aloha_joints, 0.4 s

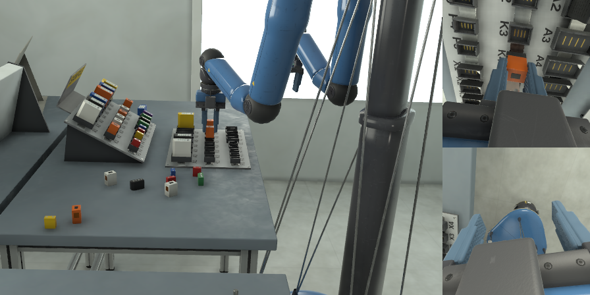R joints 31 -5 130 0 -113 4, 364 -384 143, 17 -10 -98, -57 -82 -2, 94. L joints -31 11 97 0 -109 152, 439 1 68, -1 0 -100, 85 52 0, 26. Torso joints 766. Base. Camera -440 1363 588, 49 -80 -34, -85 -53 4
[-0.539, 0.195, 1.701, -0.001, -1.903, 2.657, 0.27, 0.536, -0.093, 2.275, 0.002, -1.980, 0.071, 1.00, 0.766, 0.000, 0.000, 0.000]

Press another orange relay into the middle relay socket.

[-0.551, 0.220, 1.636, -0.003, -1.852, 2.703, 0.00, 0.537, -0.092, 2.274, 0.003, -1.980, 0.070, 1.00, 0.766, 0.000, 0.000, 0.000]
